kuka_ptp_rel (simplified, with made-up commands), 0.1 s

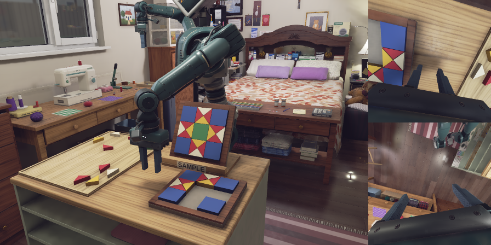R joints -8 122 32 111 -52 97 -145, 343 -330 380, 0 0 -100, 0 100 0, 110. L joints 41 105 -73 92 -78 59 44, 259 620 65, 0 0 -100, 86 -51 0, 37. Torso joints 458. Base. Camera 181 1415 461, -3 -95 -31, -100 4 -3

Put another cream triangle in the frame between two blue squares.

L: PTP_REL {A1 0.24, A2 -2.85, A3 2.54, A4 -0.50, A5 -2.29, A6 2.48, A7 2.78}
